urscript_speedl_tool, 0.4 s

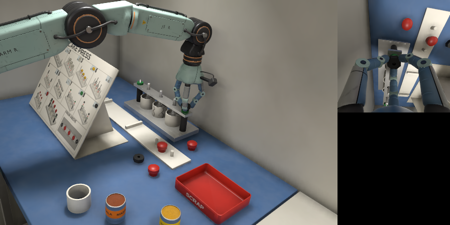R 103 473 956, -1 100 0, -95 -1 -30, 26, tips 0 -20 146, 19 10 146, -19 10 146. Base. Camera 595, 4 47 88, 100 -9 0

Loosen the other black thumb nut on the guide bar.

speedl(in_tool([0.002, -0.001, -0.001, -0.01, 0.00, 0.49]), a=5)
rq_move(191)
set_thumb([0.000, -0.055, 0.017])
set_index([0.059, 0.031, 0.023])
set_middle([-0.065, 0.036, 0.027])
set_base([0.000, 0.000, 0.000])
